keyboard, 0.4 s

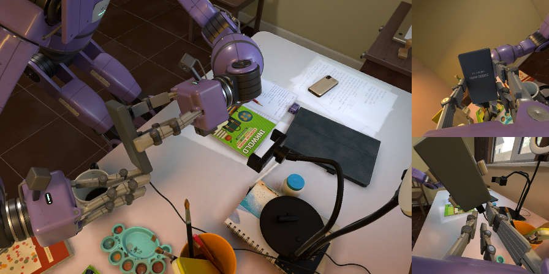R -101 456 251, 84 20 50, 47 16 -87, 13. L -94 381 300, -79 0 -61, -53 50 68, 65. Camera 1406, 5 78 62, 100 -6 0

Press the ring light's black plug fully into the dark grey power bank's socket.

R> a1 r3 w1 z27 L> x10
